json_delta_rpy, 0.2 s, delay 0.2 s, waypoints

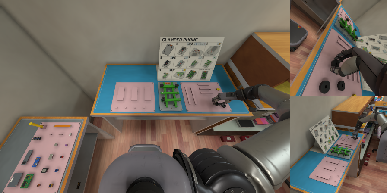R 408 -475 31, 0 0 -100, 35 94 0, 18, tips 13 23 104, 21 54 105, 5 53 105, -9 36 47. Base. Head 0 59. Camera 118 -3 602, 52 0 -86, 0 -100 0

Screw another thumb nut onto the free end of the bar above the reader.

{"arm": {"position": {"x": 0.6, "y": 0.8, "z": 14.7}, "rotation": {"roll": -0.1, "pitch": 0.0, "yaw": 0.5}, "grip": 0.05, "thumb": {"thumb_x": 0.9, "thumb_y": 13.9, "thumb_z": -4.0}, "index": {"index_x": -1.7, "index_y": -5.4, "index_z": -1.4}, "middle": {"middle_x": -0.1, "middle_y": -6.1, "middle_z": -2.3}, "ring": {"ring_x": 0.0, "ring_y": 0.0, "ring_z": -0.1}}, "base": {"forward": 0.7, "left": -0.7, "turn_left": 0.0}, "head": {"pan": -0.6, "tilt": -0.1}}
